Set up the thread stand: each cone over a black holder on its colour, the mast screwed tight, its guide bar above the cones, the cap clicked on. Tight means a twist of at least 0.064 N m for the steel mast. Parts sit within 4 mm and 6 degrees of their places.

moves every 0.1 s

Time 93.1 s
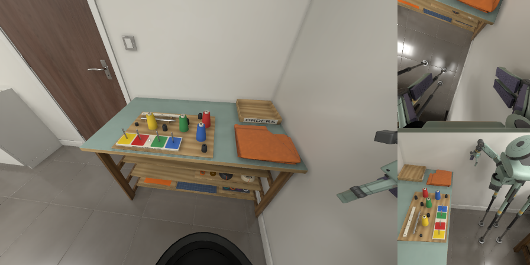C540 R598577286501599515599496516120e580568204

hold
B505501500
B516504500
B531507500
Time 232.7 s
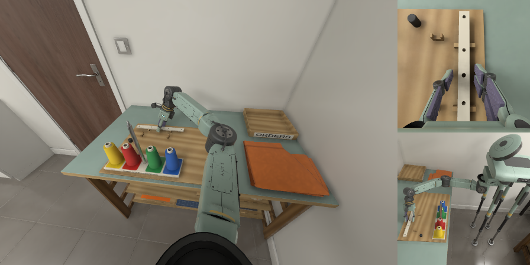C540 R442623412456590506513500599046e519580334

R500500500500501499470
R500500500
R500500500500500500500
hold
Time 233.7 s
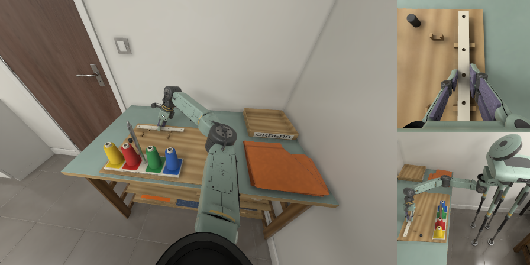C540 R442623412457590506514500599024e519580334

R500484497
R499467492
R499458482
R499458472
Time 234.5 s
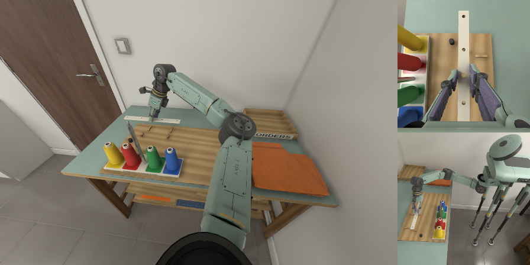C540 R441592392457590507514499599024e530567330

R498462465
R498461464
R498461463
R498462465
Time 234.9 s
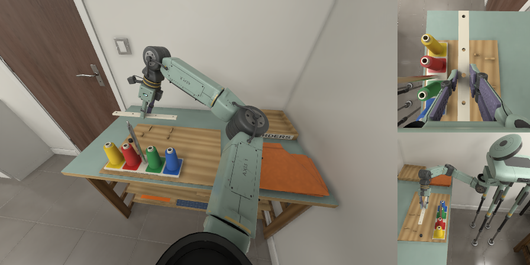C540 R440576376457590507514499599024e535559327

R497463464
R497463462
R498464461
R498468461
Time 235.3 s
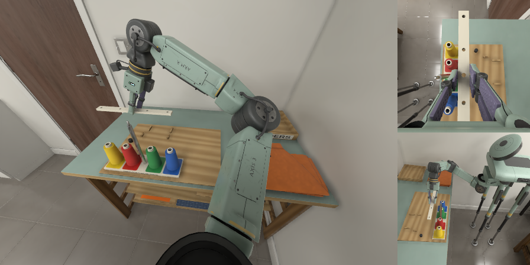C540 R439560360457590507514499599024e537549323

R497475459
R497486460499499500500
R499503474
R500517491
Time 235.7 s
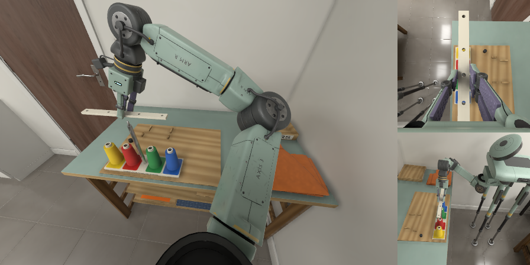C540 R438557346457590507514499599024e540545320

R500515499
R500506501
R500501500
hold
hold
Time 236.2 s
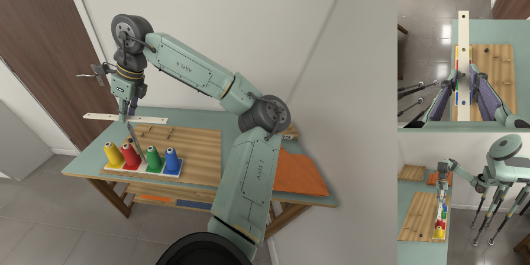C540 R438560346457590506513500599024e541547320

R501503501
R501506501
R501508501
R501508500
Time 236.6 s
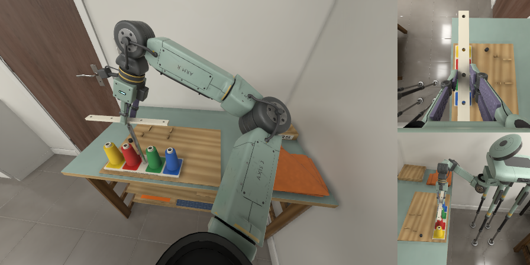C540 R438563346457590506513500599024e542548320

R500510499
R500512500
R500510500
R500505500
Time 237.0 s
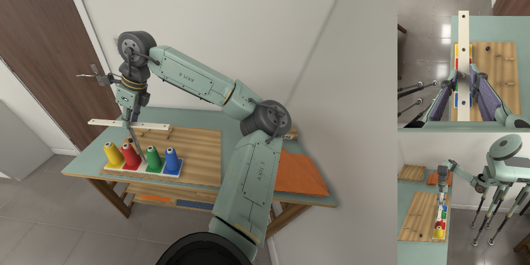C540 R438567346457590506513500599024e543551320

R500502500
hold
hold
R500501500500501500522
hold
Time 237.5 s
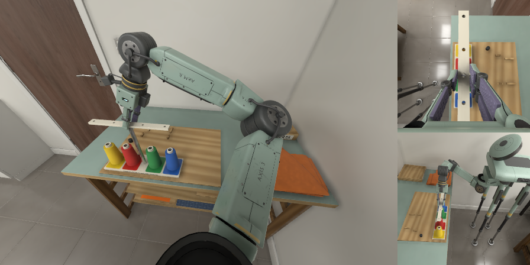C540 R438567346457590506514500599026e543551320

hold
hold
hold
hold
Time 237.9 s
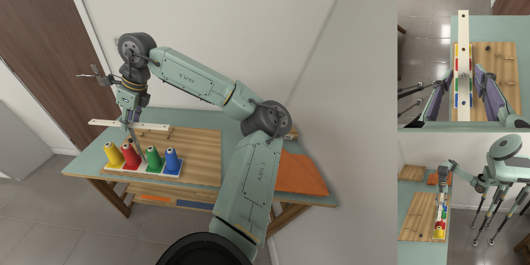C540 R438567346457590506514500599046e543551320

R500490500
R499473501
R493468508500498501496
R481474522500497503500
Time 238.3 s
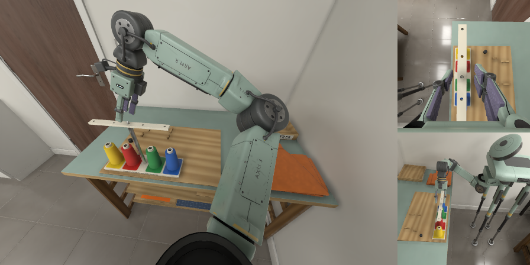C540 R436557349455589506512500599045e540547321

R473493533500496505500
R469511537500495506500
R470523536500495506500
R470530536501495507500
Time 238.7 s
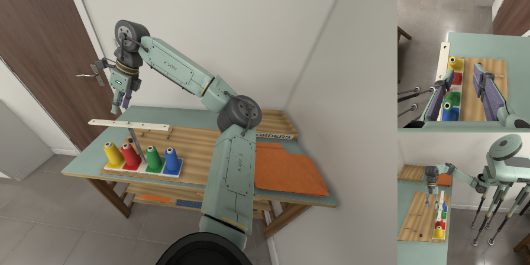C540 R423562365448585501505502600042e528551327

R472534534501495507500
R474536532501495507500
R475540531501494507500
R476543529501495507500
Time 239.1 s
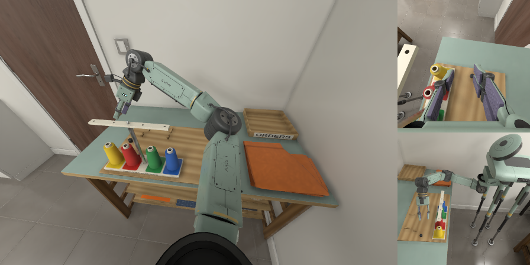C540 R412578378440580497496501600042e519563333

R479545525501496505500
R482548522501497504500
R487550516501498503500
R493553509
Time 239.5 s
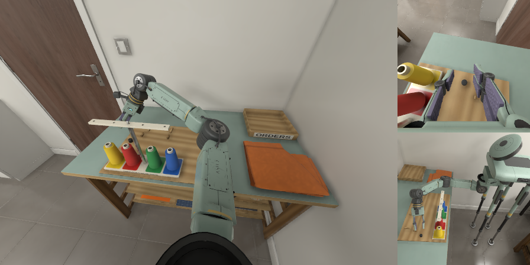C540 R405598386436577495492500600042e512576335

R497548503
R499537501
R500524500
R500512500
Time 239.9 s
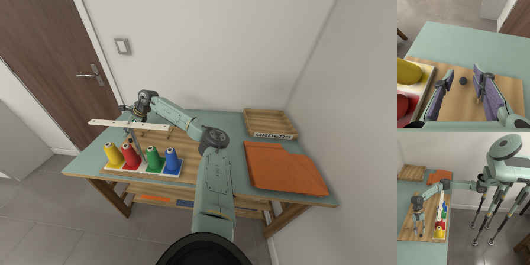C540 R405612387436577495492500600042e513585335

hold
hold
hold
hold
R501510499
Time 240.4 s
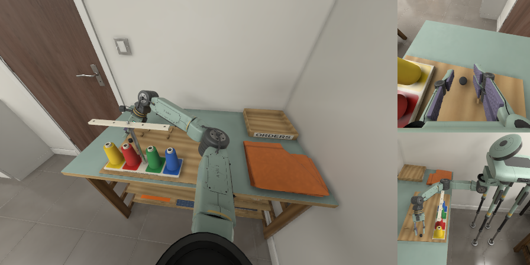C540 R405613387436577495492500600042e513585335

R501520498
R500524499
R500520500
R500512500
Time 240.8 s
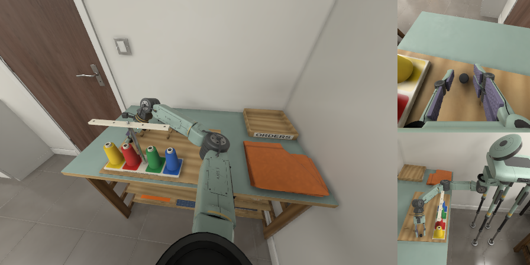C540 R405622386436577495492500600042e514590334

hold
R500500500
R500500500500500500471
hold
hold
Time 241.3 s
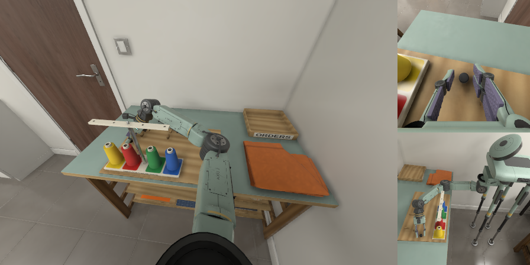C540 R405623387436577495492500600038e515590334

hold
hold
hold
hold
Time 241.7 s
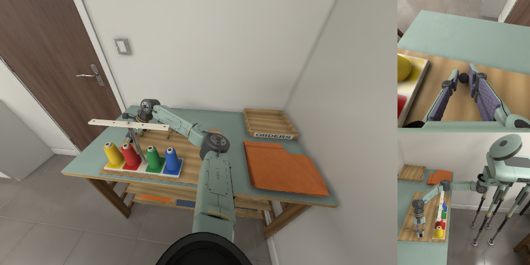C540 R405622386436577495492500600021e515590334

hold
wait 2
R500482500
R501464499
R502453498500501500500
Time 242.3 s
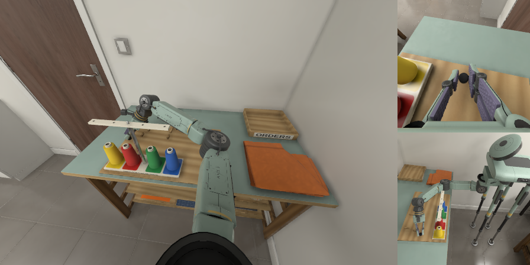C540 R405615386436577495492500600021e514586335

R503450496499504500500e503477500
R508449491500509500500e513477498
R513452484500513500500e524474495
R517454479500516500500e530472492
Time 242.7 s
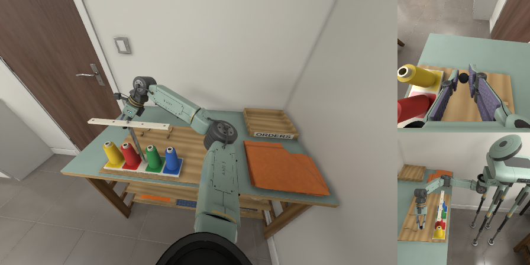C540 R409593382436577503505500600021e520575334

R519456477500516500500
R521459475499516500500
R523460473499516500500
R524461471499517500500
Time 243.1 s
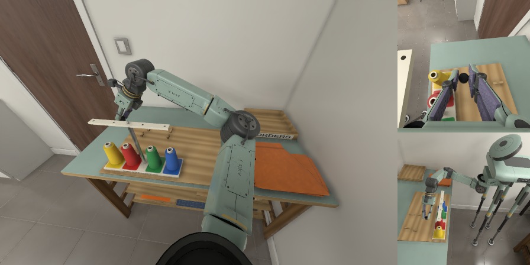C540 R417575371439576519529500596021e533562328

R525463470500517500500
R526465469499516500500
R526467468499515500500
R527471466499511500500
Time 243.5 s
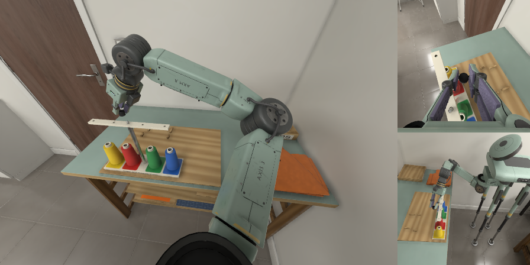C540 R429559358445576534552500585021e544548318

R527478467499507500500
R521493475499504499500
R513506485
R505509494
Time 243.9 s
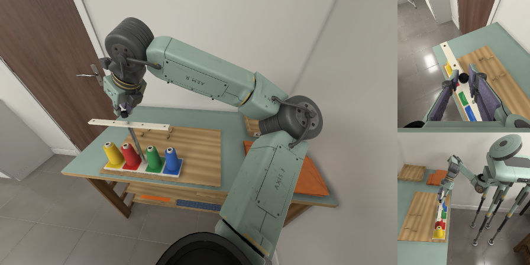C540 R437555346448577538558500581021e552544311

hold
R500501500
hold
hold
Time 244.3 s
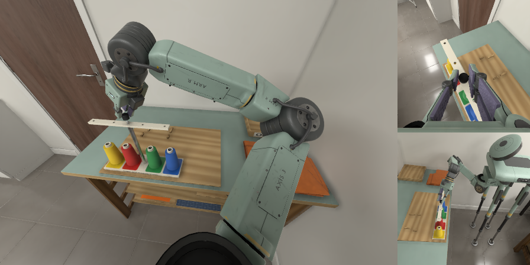C540 R438557346448577537558500582021e552544311

R500504500
R500507500
R500507500500500501500
R499506500
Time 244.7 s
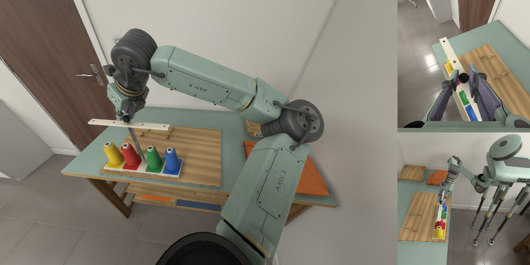C540 R438559346447576537558500582021e553546311

R499505500
R500505500
hold
hold
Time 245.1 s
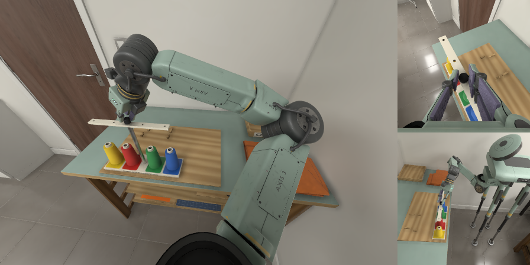C540 R438561346447576537558500582021e553547311

hold
R500502500
R500504500
R500505500
R500506500
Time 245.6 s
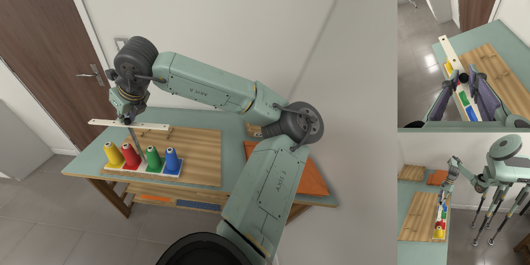C540 R438561346447576537558500582021e554547312

R500508500
R500509500
hold
hold
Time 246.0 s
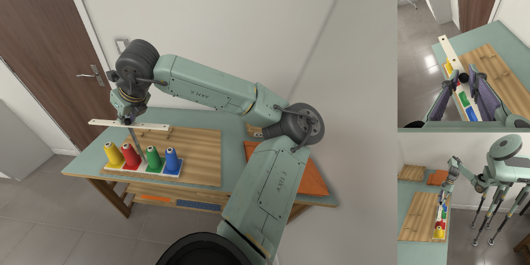C540 R438562346446575538558500581021e554548312

hold
hold
hold
R499502500
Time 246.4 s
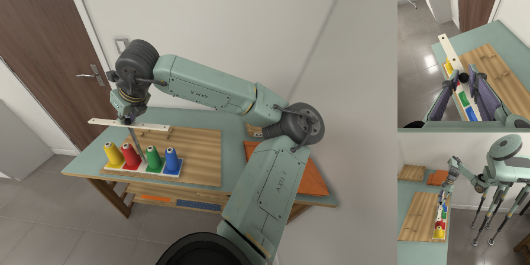C540 R438562346447576538558500581021e554548311

R499498500
hold
hold
hold
R500499500
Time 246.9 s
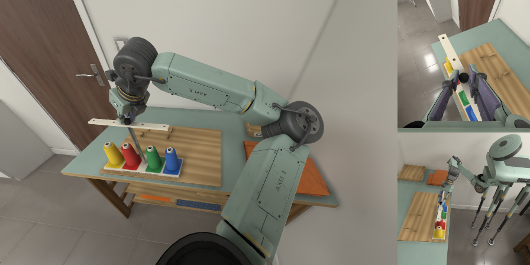C540 R438562346448577537558500581021e553547311

R500500500500500500521
hold
hold
hold
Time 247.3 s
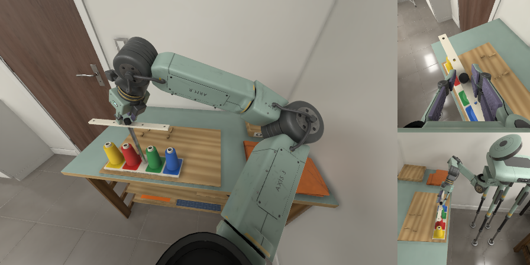C540 R437562346448577537558500581037e553547311

hold
hold
R501498499
R503482498e498497500
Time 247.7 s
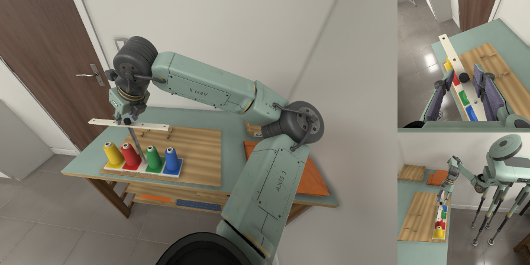C540 R438561346448577537558500582042e554547311

R507465495
R517460488
R527463481
R536474476
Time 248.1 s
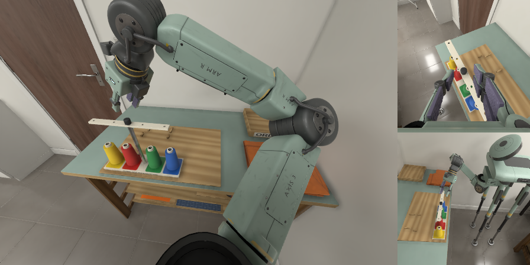C540 R446545340447576537558500581042e555542307

R539484473
R534492476
R526498482
R514501491
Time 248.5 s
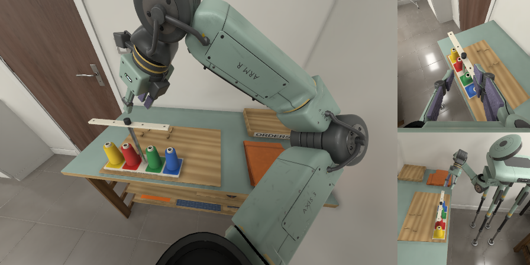C540 R460541330447576538558500581042e565546299

R505501497
hold
hold
hold
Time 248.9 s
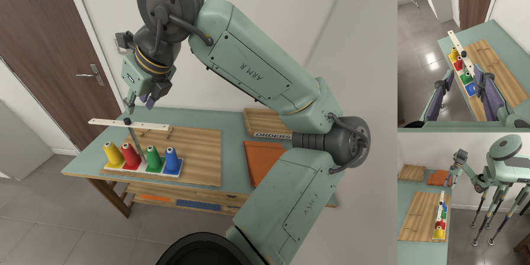C540 R460541330448577537558500581042e566546299

hold
hold
hold
hold
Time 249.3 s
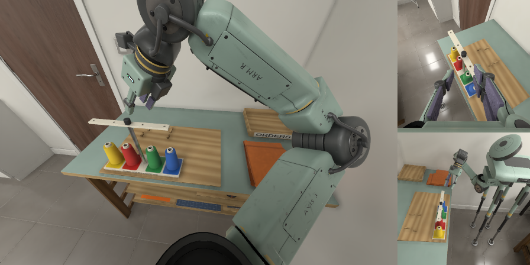C540 R460542330448577537558500582042e566546299

done
